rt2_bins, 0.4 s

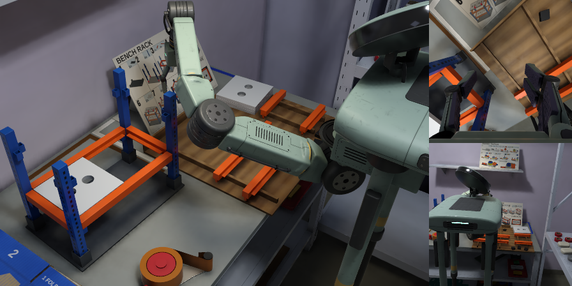R 766 -31 260, 7 -3 -100, -64 -76 -2, 80. Base. Camera -3 942 1043, 42 -65 -63, -83 -56 2

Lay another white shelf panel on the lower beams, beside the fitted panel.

0 118 55 111 135 133 88 85 128 128 128
